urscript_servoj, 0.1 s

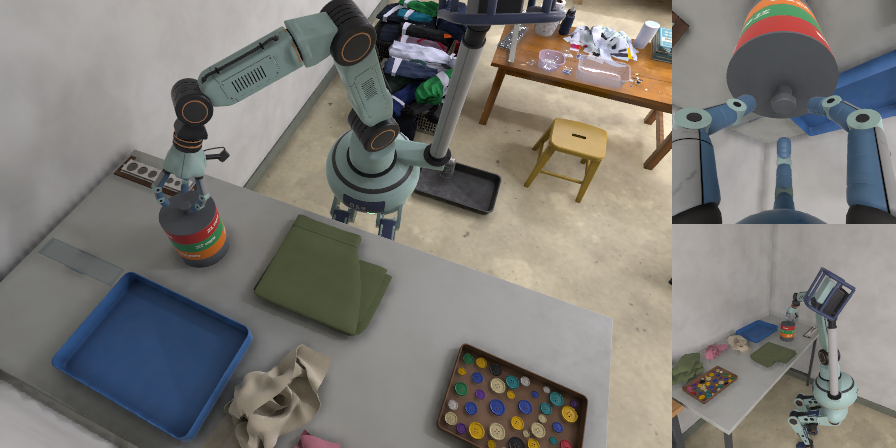R joints 50 6 92 17 51 -72, 394 -387 206, 32 -25 -92, 92 33 23, 60, tips 0 -42 146, 31 18 147, -31 18 147. Torso joints 104. Base. Camera 901 114 968, -56 -14 -82, -23 97 0
servoj([0.8661, 0.1095, 1.6042, 0.2968, 0.8912, -1.2619])
rq_move(148)
set_thumb([0.000, -0.042, 0.146])
set_index([0.031, 0.018, 0.147])
set_middle([-0.031, 0.018, 0.147])
set_torso([0.104])
set_base([0.000, 0.000, 0.0000])

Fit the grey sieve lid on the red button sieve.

servoj([0.8863, 0.0626, 1.5662, 0.2901, 0.9791, -1.2543])
rq_move(153)
set_thumb([0.000, -0.037, 0.147])
set_middle([-0.032, 0.018, 0.147])
